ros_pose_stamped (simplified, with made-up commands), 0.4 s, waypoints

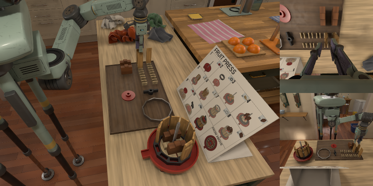R 677 100 168, 0 1 -100, 26 96 1, 26. Base. Camera 301 -699 702, 30 64 -71, 91 -42 0
pose: {position: {x: 0.6766, y: 0.0999, z: 0.1677}, orientation: {x: -0.132, y: -0.991, z: -0.004, w: 0.002}}
gripper: {position: 0.0261}
base: {forward: 0.0000, left: 0.0000, turn_left: 0.000}

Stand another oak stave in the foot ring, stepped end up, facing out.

pose: {position: {x: 0.6781, y: 0.0985, z: 0.1133}, orientation: {x: -0.128, y: -0.992, z: -0.001, w: 0.000}}
base: {forward: -0.0001, left: 0.0001, turn_left: 0.000}
